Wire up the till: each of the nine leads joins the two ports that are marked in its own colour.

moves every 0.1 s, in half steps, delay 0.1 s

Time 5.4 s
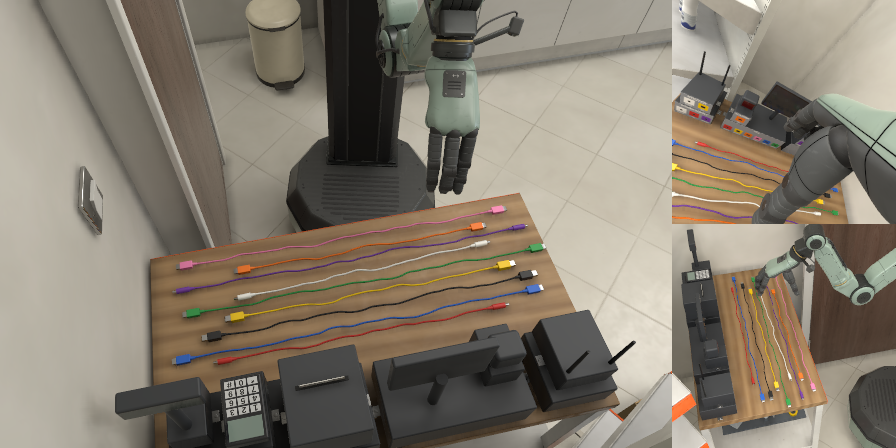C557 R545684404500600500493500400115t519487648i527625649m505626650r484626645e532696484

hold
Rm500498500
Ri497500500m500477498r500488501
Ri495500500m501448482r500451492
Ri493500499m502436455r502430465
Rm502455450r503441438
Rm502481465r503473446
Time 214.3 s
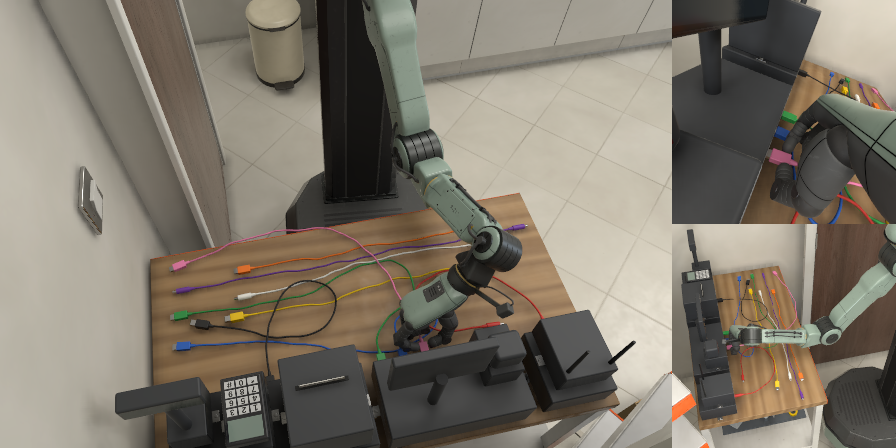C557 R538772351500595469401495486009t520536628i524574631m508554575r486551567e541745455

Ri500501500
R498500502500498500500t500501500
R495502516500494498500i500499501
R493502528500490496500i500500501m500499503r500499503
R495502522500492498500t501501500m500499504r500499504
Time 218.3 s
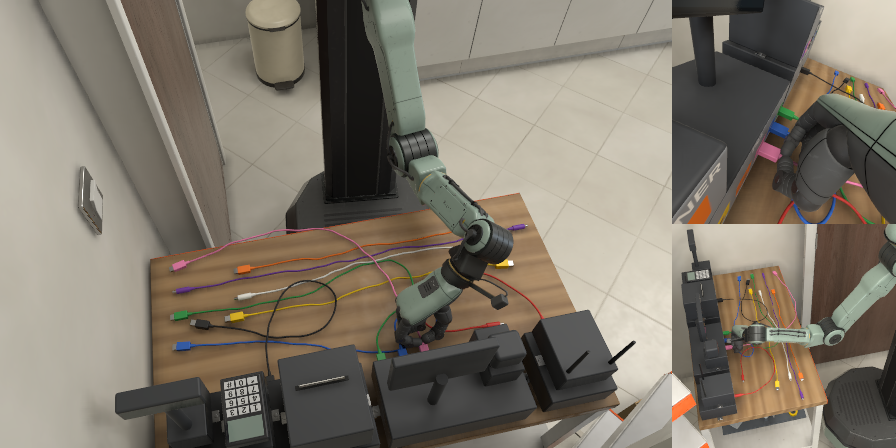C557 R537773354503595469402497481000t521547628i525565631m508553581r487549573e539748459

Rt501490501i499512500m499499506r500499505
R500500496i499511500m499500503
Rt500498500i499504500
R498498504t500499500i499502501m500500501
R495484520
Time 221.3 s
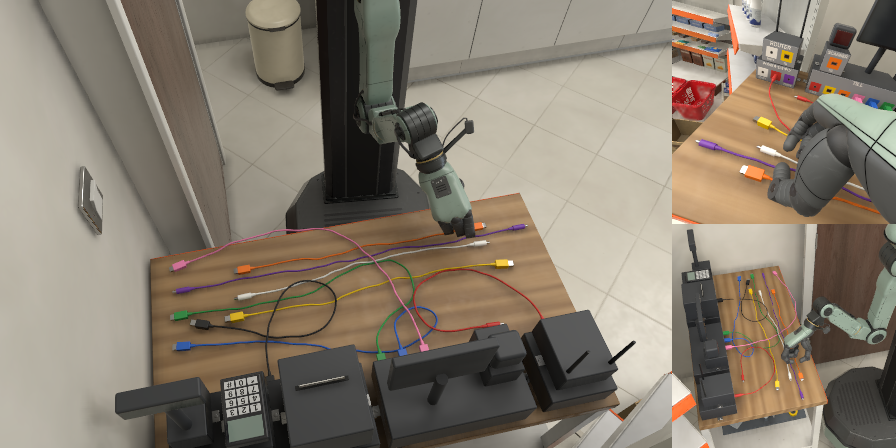C557 R568766422540592505515500401009t522536629i523577631m508552590r487548579e521770512

R502532502
R500512500
R500502500500500500500
hold
hold
R510502504496500500500
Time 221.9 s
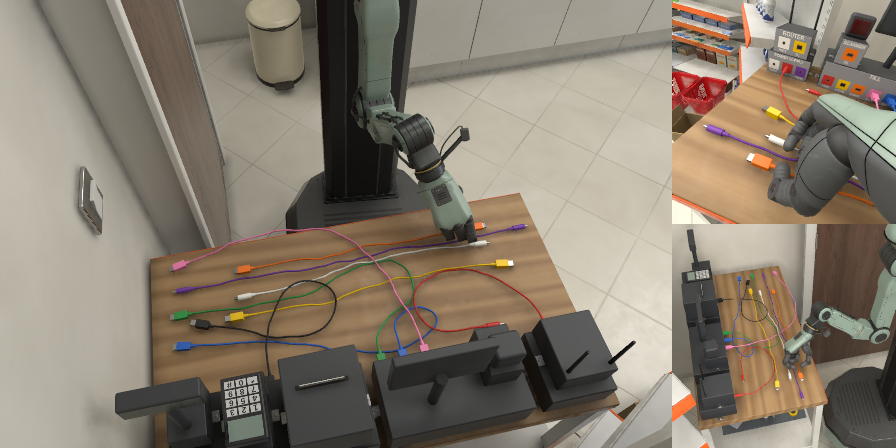C557 R569772423540591508520500402009t522536629i523577631m508552590r487548579e520770516

R522506507494498498500
R524516509492498498500
R518524505492498498500
R510526504
R502524500
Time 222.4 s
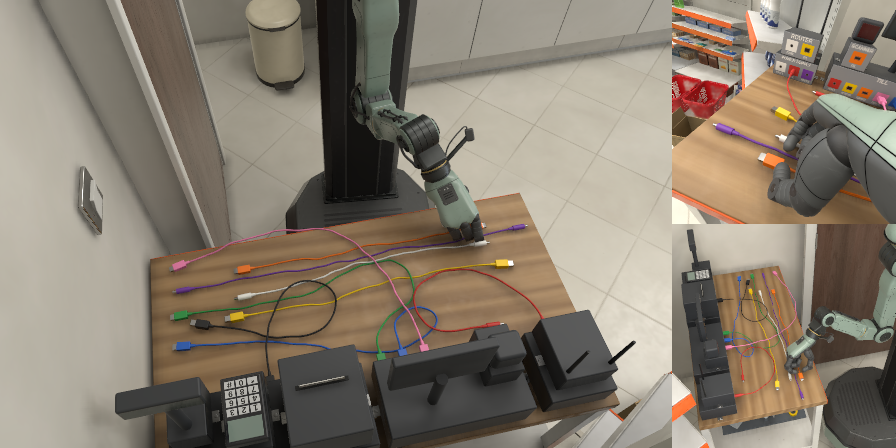C557 R574775425540591504521495402009t522536629i523577631m508552590r487548579e519770521

R500516500
hold
Rt500502499i500498500
R500508500502500500500t500504499i500495500
Rt500504500
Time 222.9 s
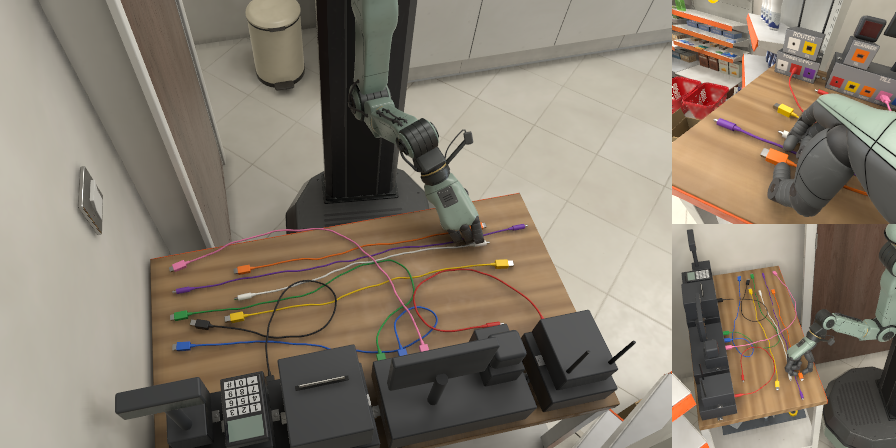C557 R574777425541591502521493403008t522537629i524575630m508552590r487548579e518770524

R500506500i500496500
Rt500499500i500499500
Rt500504497i501494497m500500497r500501498
Rt501510494i502490494m500499496r500500496
Rt501512494i502488494m500500496
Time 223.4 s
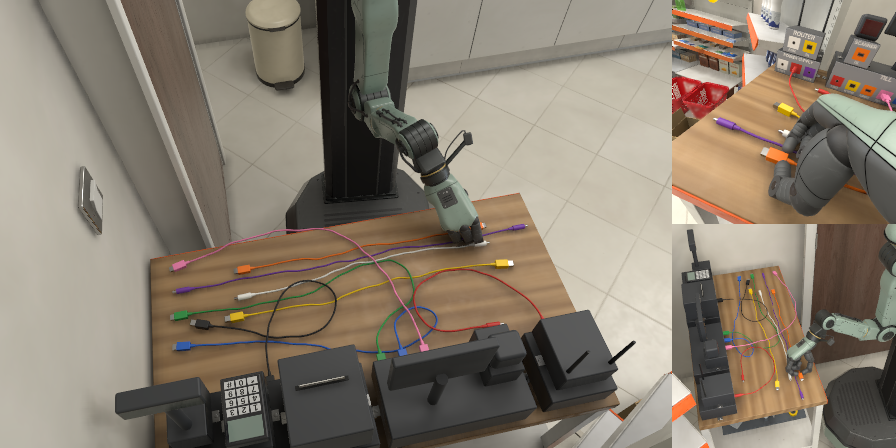C557 R574778425541591503521493403003t523539628i524571630m508552589r487548579e518770524

Rt501514494i502487494m500500496r500500496
Rm500500496r500500497
Rm500500496r500500497
Rm500500496r500501497
hold
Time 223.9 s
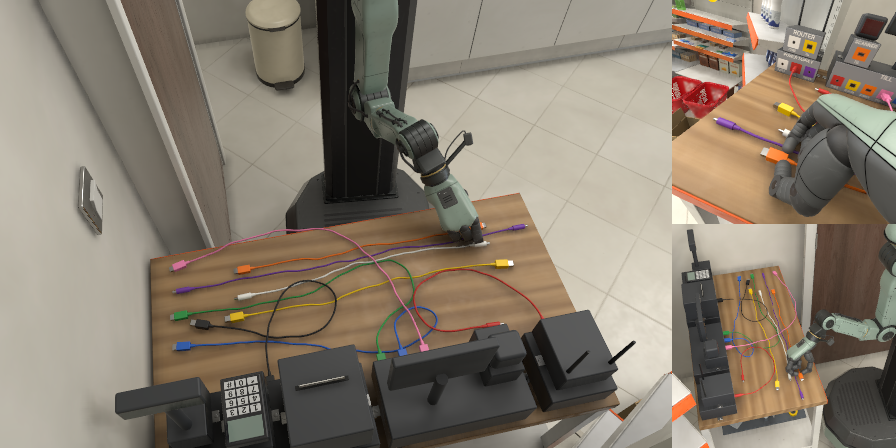C557 R574778425541591503521494402003t522540628i524571630m508552582r487548573e518770524

R500494500500502500500m500500496r500501497
R498468498500506500500
R496444492500514500500t501511495i502490495m500501497r500501497
R489436480500526500500
R481440469500534500500t502512495i502488494m500502499r500502499
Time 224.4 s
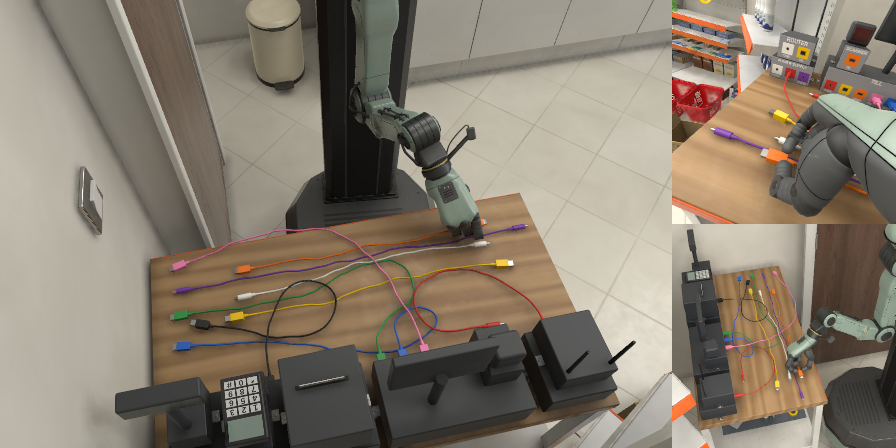C557 R574772424541591501516494401003t522540628i524571630m508552577r487550569e519770521

R476452459500536500500t502514494i502487493
R474466451500536502500
R474478449500536502500
R474484451500536500500r500500499
R474490451500536500500
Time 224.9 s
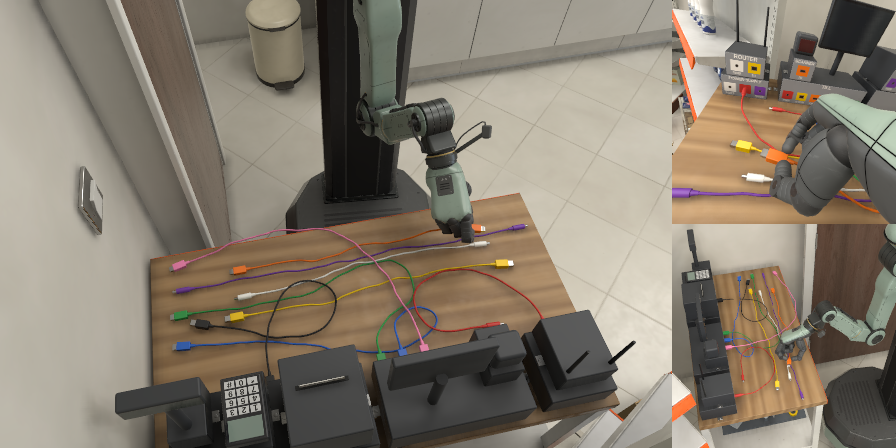C557 R567760412539591487482494402004t522540629i524571630m508554576r487552568e523770509

R476496451498538502500
R476498453498538502500
R478502453500536502500
R478504453500536502500t502513494
R478506453498538502500
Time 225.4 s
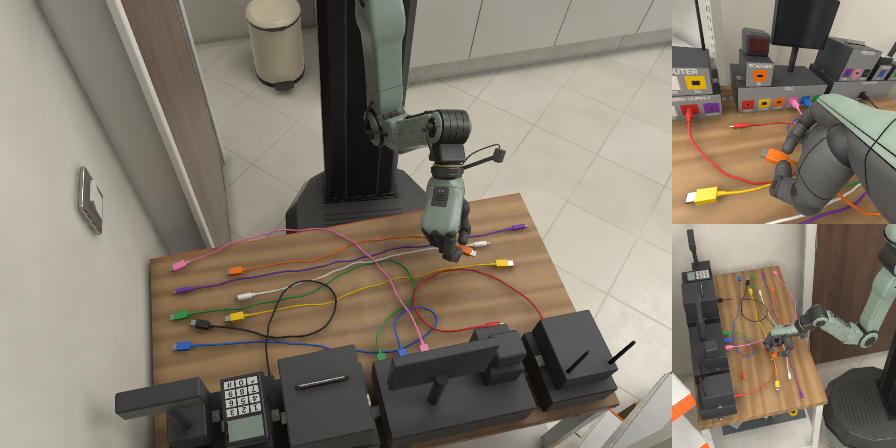C557 R560759398532591475449494414004t522540629i524571631m508554576r487552567e528768499

R480508453498538500500t503514493
R482510453500536500500
R480512451500536502500
R480516449500538502500
R482518447500538502500
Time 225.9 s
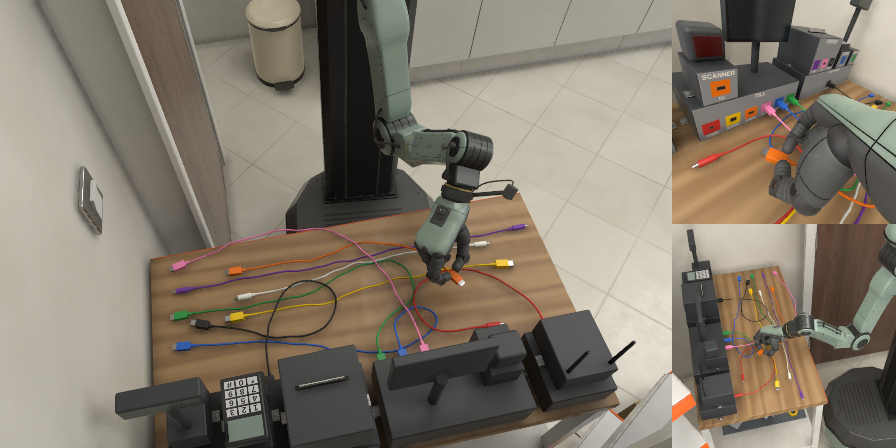C557 R554761384521591465423493437004t523540629i524571630m508554576r487552567e534765489

R484520447498536502500
R484522443498536500500
R486526440500536500500
R492528438500534502500
R498528440500526502500
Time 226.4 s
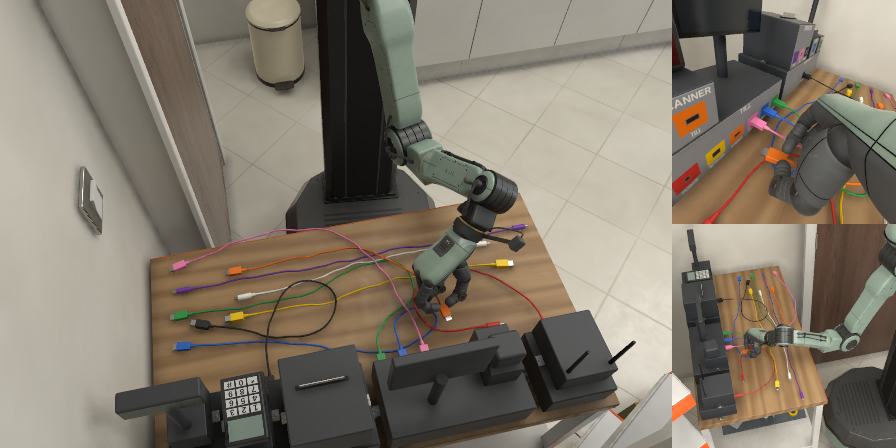C557 R548767368507591460406493468004t523540629i524571630m508554576r487552567e540758475

R502520448500516500500
R505512462498508500500
R503504482
R500500496t501513494
Rt501508496i502491495m500500499
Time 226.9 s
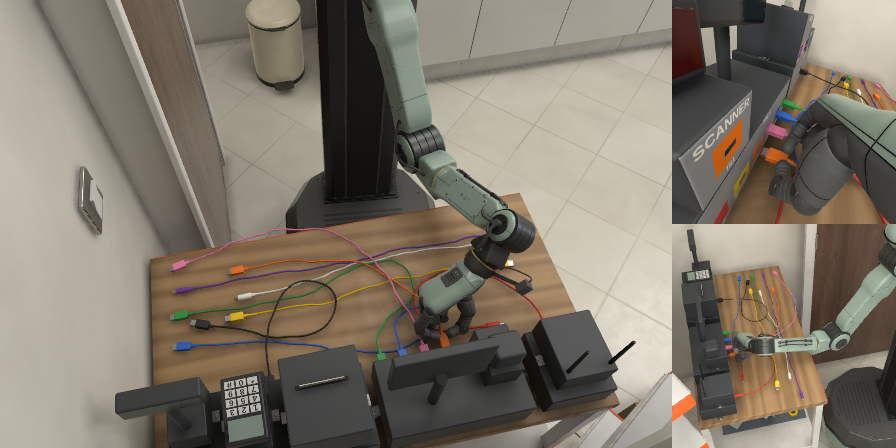C557 R548772356500591459402492482004t523540629i524571630m508554576r487552567e544750464

Rt500505497i501494497
R500500500502500500500
R500498498506502498500
R500496496508502498500m500500501
R500498494
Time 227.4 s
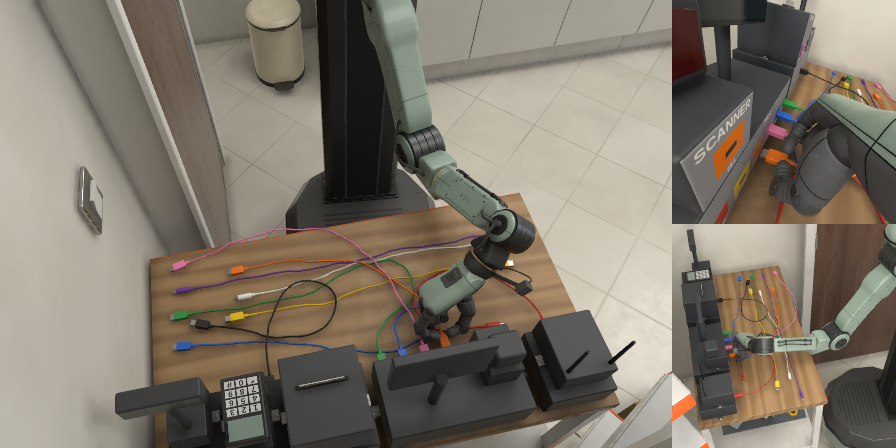C557 R548772356501592461402493482004t522539628i524570630m508554575r487552567e544750463

R500500492
R500500492
R502498492
R502500492
R502500492t502507497i501493496
